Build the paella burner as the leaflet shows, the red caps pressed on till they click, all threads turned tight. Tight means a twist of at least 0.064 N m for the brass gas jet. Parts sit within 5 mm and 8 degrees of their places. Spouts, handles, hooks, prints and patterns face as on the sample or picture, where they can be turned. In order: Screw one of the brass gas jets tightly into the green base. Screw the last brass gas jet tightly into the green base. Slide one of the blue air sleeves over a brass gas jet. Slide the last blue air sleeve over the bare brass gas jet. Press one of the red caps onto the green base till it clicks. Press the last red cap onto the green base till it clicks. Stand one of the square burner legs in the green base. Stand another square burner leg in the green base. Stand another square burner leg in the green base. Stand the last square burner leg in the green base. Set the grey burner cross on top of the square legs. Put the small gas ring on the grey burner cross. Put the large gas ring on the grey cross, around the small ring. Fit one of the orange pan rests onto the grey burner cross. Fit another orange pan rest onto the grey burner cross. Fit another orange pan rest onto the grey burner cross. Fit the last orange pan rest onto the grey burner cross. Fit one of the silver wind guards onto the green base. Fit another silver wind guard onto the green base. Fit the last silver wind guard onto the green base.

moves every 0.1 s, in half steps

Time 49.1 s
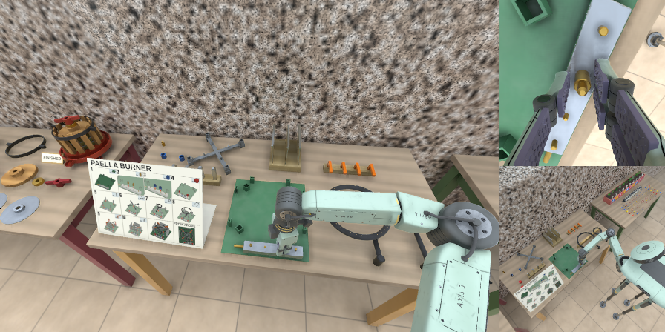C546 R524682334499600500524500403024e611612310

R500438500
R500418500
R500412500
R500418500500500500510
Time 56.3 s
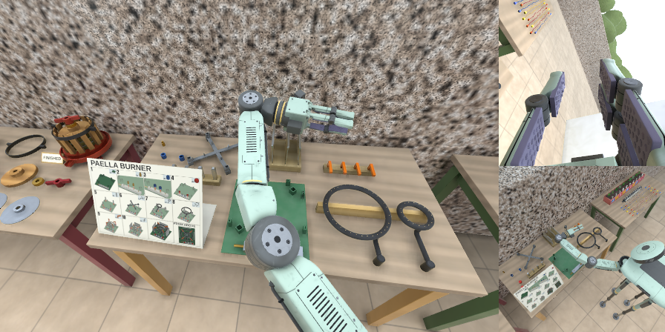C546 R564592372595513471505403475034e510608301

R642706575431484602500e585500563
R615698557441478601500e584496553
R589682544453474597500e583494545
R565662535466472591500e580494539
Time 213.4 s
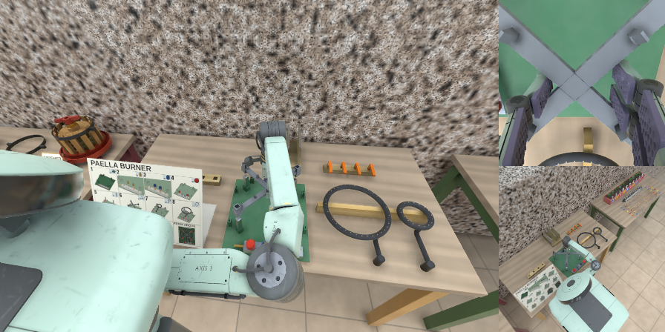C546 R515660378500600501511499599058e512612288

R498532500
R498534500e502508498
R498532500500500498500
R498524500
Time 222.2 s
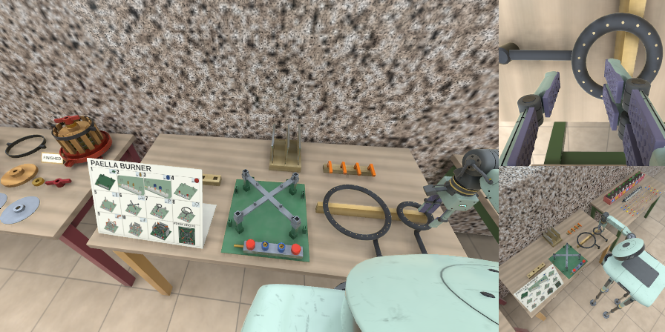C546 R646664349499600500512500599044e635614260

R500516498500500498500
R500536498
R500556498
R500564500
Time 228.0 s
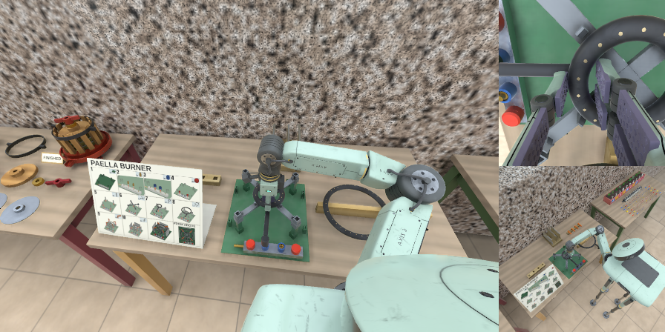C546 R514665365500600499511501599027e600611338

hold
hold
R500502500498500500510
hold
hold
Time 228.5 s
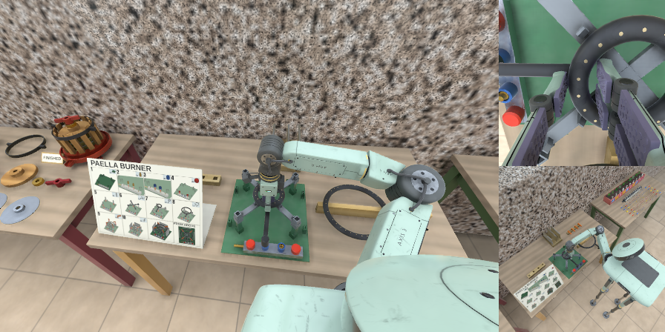C546 R514665365500600499511501599031e600611338

hold
R500498500
R500490500
R500480500
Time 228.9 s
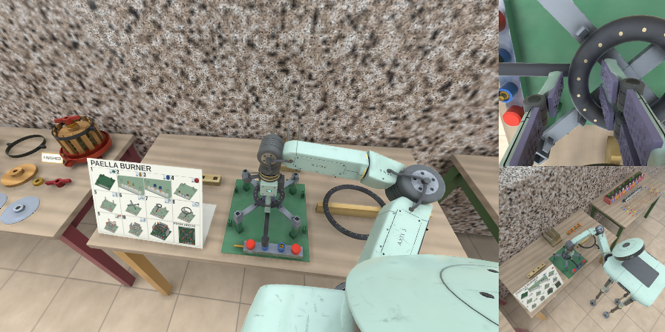C546 R514665365500600499511501599037e600611338

R500470500
R502464500500502500500
R510466499500512500500
R520472495500524500505
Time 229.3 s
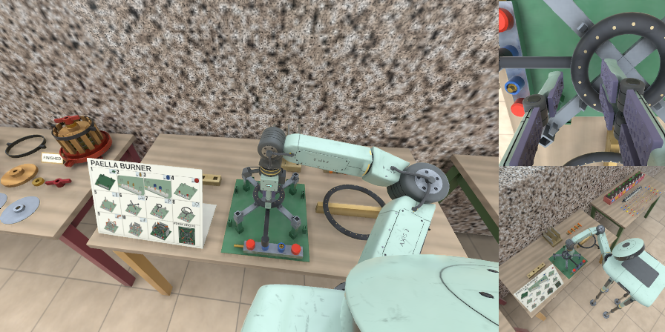C546 R515658365499600499515501599037e600608336

R531484491500534500500
R541494490500538500500
R547500489500540500500
R547500489500538500500
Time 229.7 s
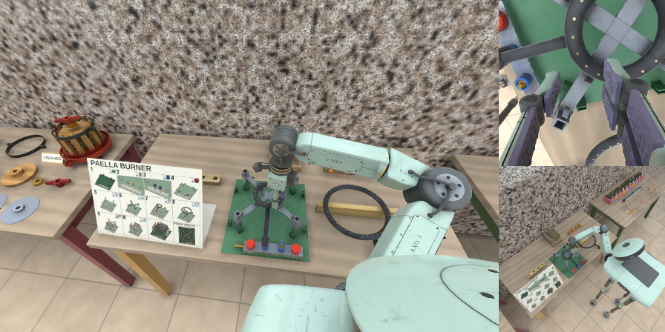C546 R523656363499600499540501592042e606605329

R549500489500538500500
R549500487500538498500
R549500487498540498500e534518471
R547500489498540500500e535530477
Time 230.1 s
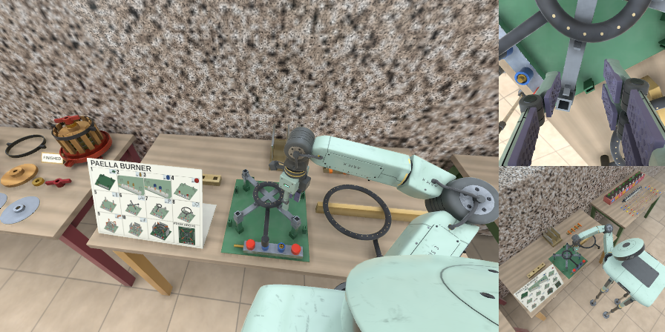C546 R533655360499600499564501577042e614605321

R547502489500538500500e534516467
R547500489500538498500
R545498487500538498500
R547500489500538500500
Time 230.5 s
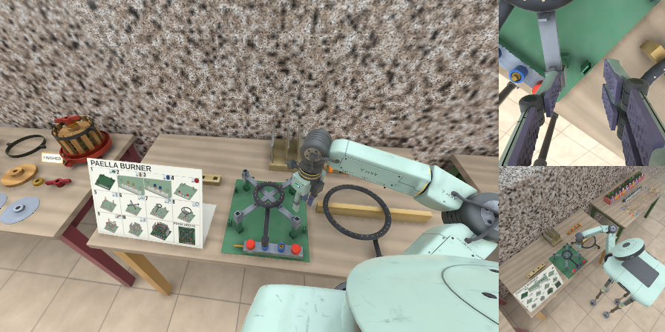C546 R543656358499600499583501555042e620606312

R547500489500538500500
R547500487500538500500
R547502487500538500500
R547502489500538500500
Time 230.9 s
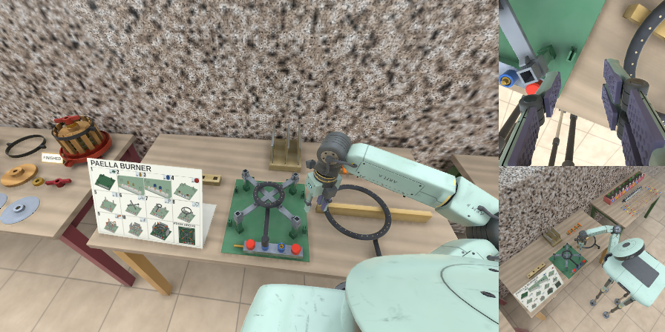C546 R553656355499600500596501529042e626605301

R545502489498538500500
R547504489498540498500
R547506489500540498500
R545506487500538500500
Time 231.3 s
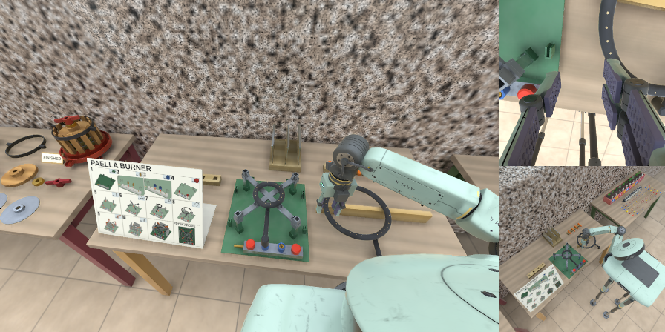C546 R562656353499600500600501504042e629604291

R545508487500536500500
R545508489500538500500e515520463
R547510489500540498500e520536469
R547510489500538500500e515526465
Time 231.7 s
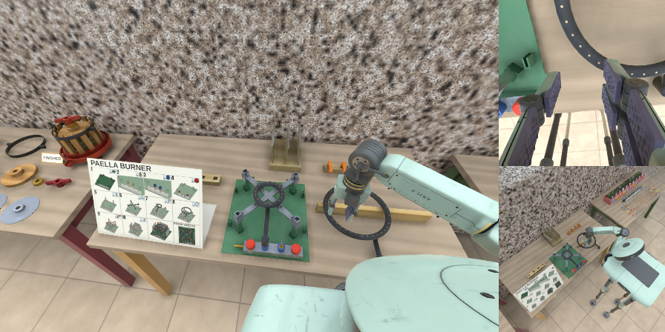C546 R572658350499600500596501472042e632607282

R547510489500538500500e508508458
R545510487500538498500e504498457
R545510487500538498500
R545508489500538500500
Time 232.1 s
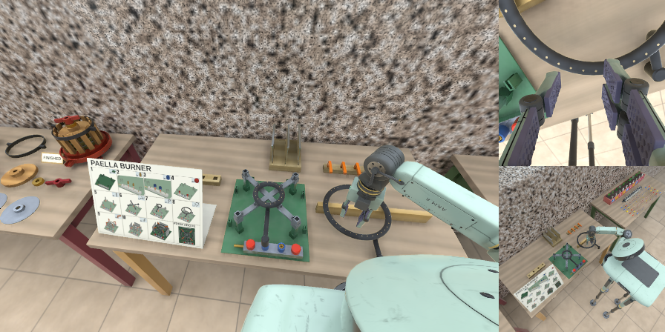C546 R582661348499600500585501447042e633608273

R547508489500540500500
R547510489500538500500
R547510489500538500500
R545510489500538498500
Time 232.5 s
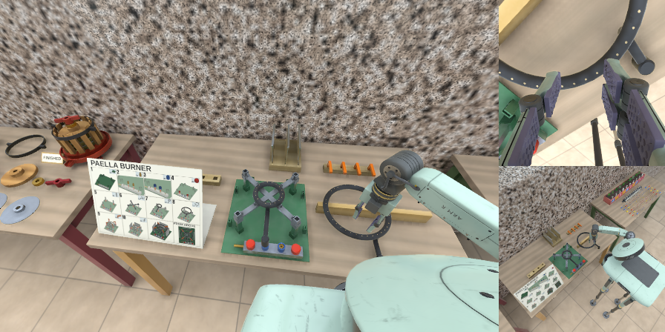C546 R592663345499600501566501425042e633608264

R545510487500538498500
R545510487500538500500
R543508490500536500500
R539508490500532500500
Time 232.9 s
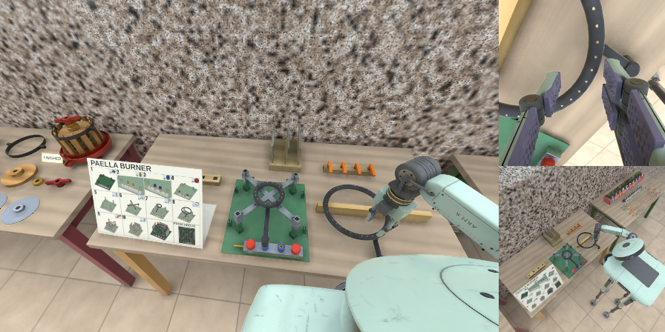C546 R602665343499600501542501409042e632607257

R527506494500524500500
R518504495500516500500
R508502499
R502500500
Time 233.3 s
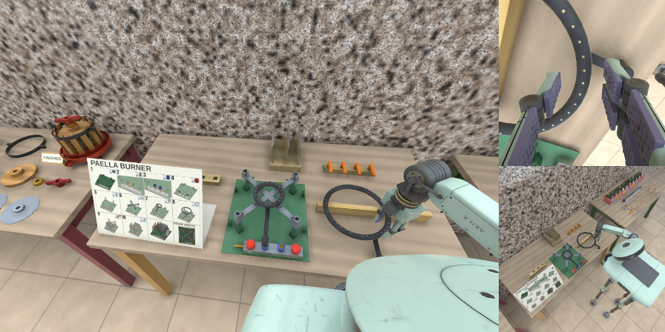C546 R606666342499600501531501405042e631607255

hold
hold
R498510498500502498500
R493524497
R491542495498502500500
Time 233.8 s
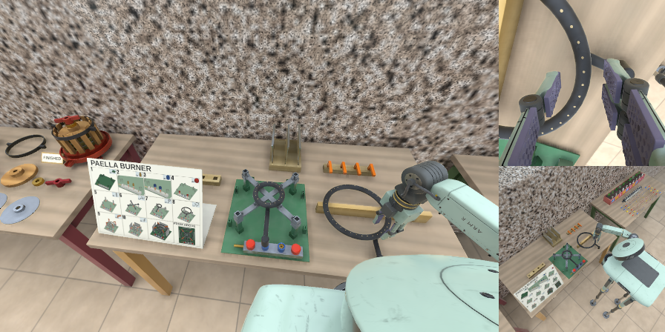C546 R605668342500600501530500405042e632607255

R491556495498504500500
R495560497
R498552498500500498460
R500538500500500500460e508522503
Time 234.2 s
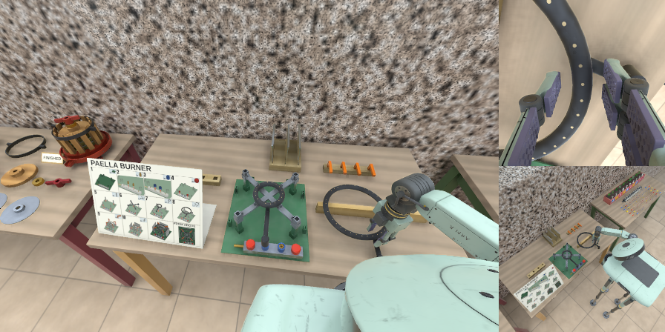C546 R604680341501600500528499404041e633611256

R500522500500500500460
R500510500
hold
R500500500
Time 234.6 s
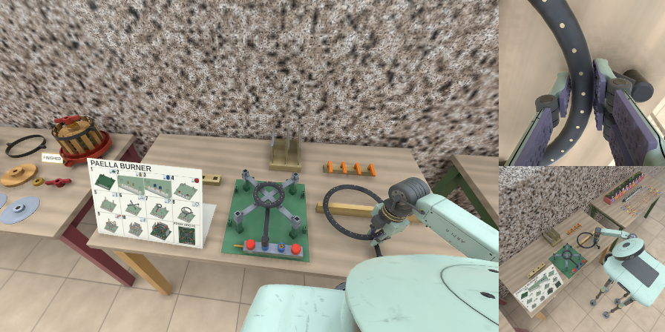C546 R604683341501600499529499404021e634613256

hold
hold
hold
R500484500
R496468501
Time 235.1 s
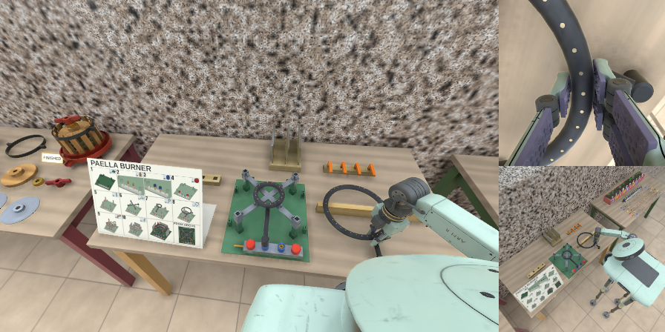C546 R604682341500600499529499404020e634613256

R480450503
R456440506e496480511
R433434510e504500528
R417436510e502496544
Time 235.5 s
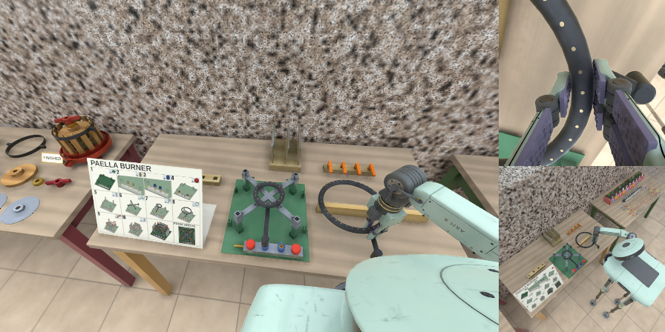C546 R596670342501600498528498404020e633609261

R407438512e497480551
R404440510504498501500e497490563
R407442512e493488566
R407446512e484476569
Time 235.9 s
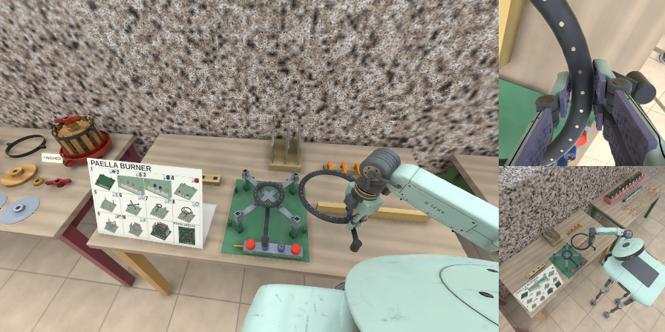C546 R576658344502600499529499404020e632605275

R401452512e482484583
R395462511e477490594
R393478512e473502605
R391490514e465498604
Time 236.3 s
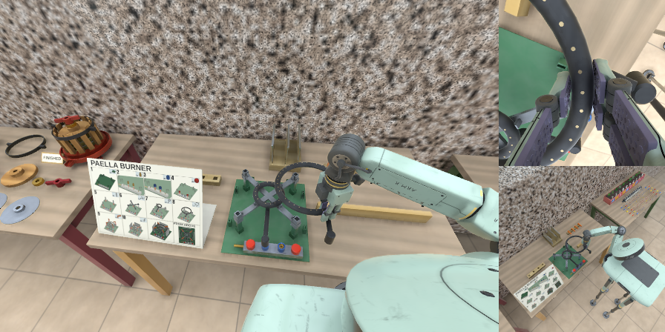C546 R554650346502600499528498404020e626601295

R391502514503498504500e457508607
R393510512e450502598
R398518511e444498587
R411522511e447514582
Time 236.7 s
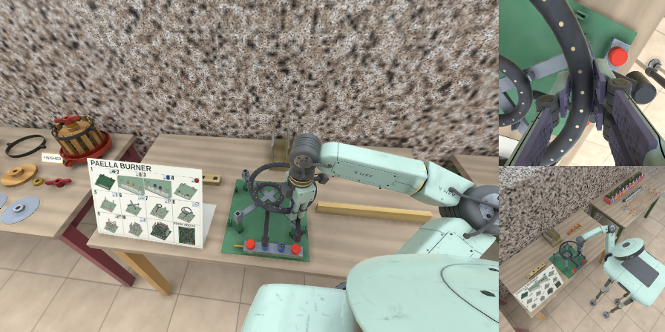C546 R531653349502600498529498404020e614601317

R443522508e468524557
R468520505e484518531
R490510501
hold
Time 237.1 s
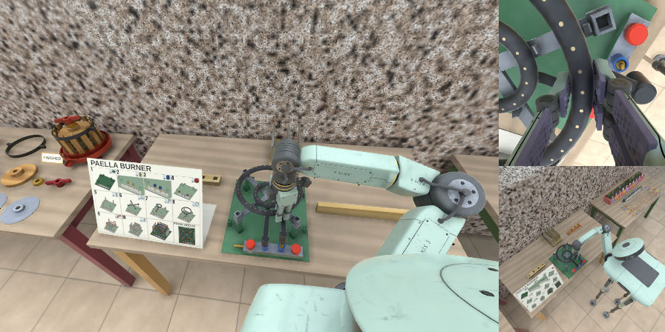C546 R523657350501600498529498404020e609604326

hold
R500496500504500501500
hold
R500502502508500501500
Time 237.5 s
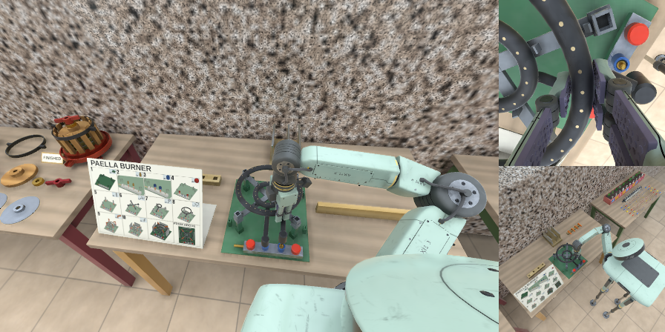C546 R523657350501600499529499404020e609604326

R502508502510500501500
R502512502512500498500
R500512502512500498500
R498510500
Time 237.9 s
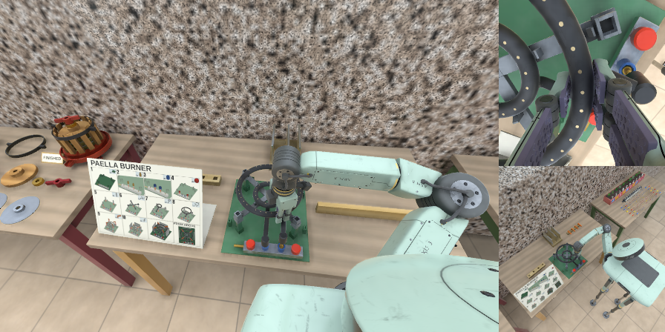C546 R523660350502600505529504404020e610604325

hold
R500498500
hold
hold
R500506500
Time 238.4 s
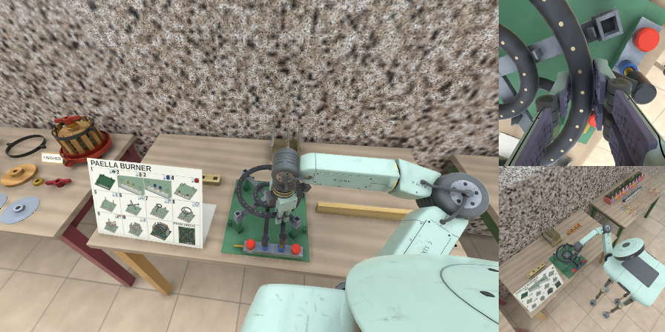C546 R523661350502600506529505405020e610604325

R500518500502502500500
R500522500
R500516500
R500506500
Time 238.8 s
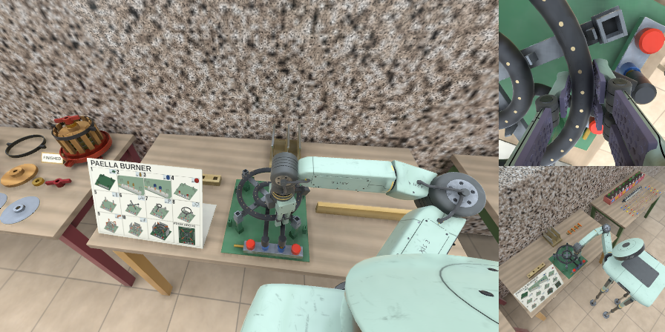C546 R523666350503600505528504404020e610605326

hold
hold
hold
R500504500
R500510500
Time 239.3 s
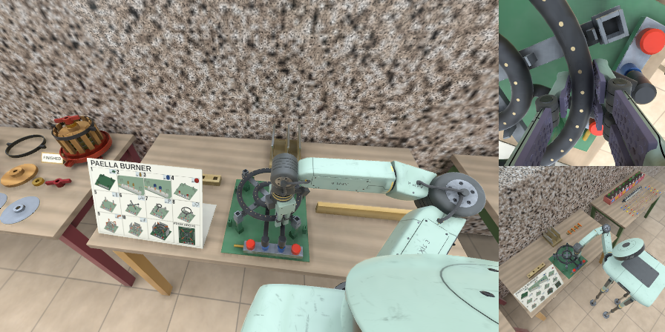C546 R523666350502600505529504404020e610605326

R500512500
R500510500
hold
hold
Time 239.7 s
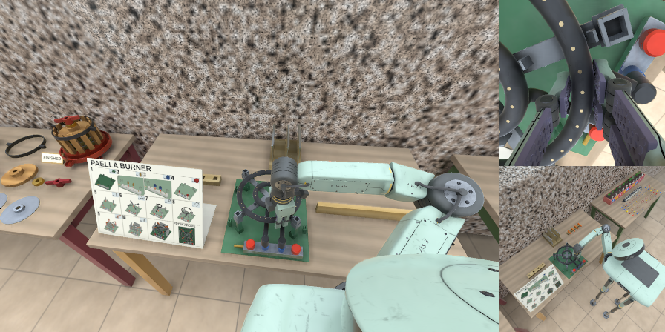C546 R523669350502600505529505404020e610606326

R500498500
hold
R500500500500500500510
R500500500500500500509
hold
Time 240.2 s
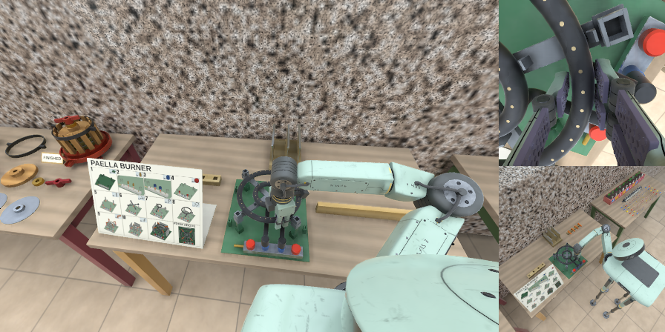C546 R523669350502600505529504404028e610606327

hold
R500498500
R500488500
R500472500
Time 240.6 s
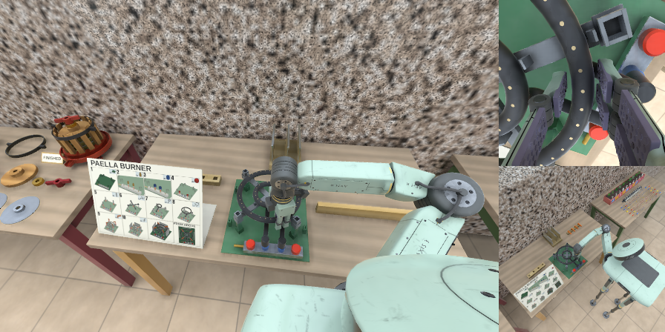C546 R523668350502600505529505404030e610606326

R500456500
R502448502500498500500e497488494
R508452515498492500500
R517464532498482498500
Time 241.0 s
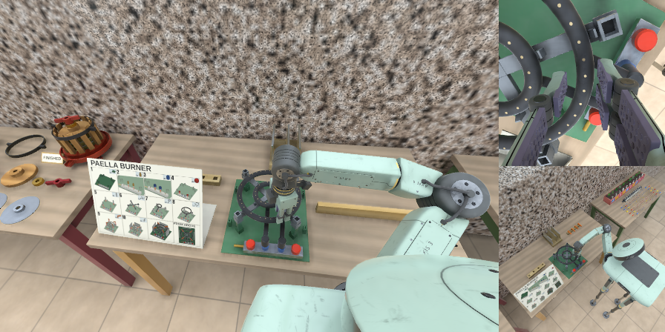C546 R524658352502600505531504405030e610604325

R531476558498474498500
R542486579496468499500
R550488592496464501500
R550488596498460500500e502534516
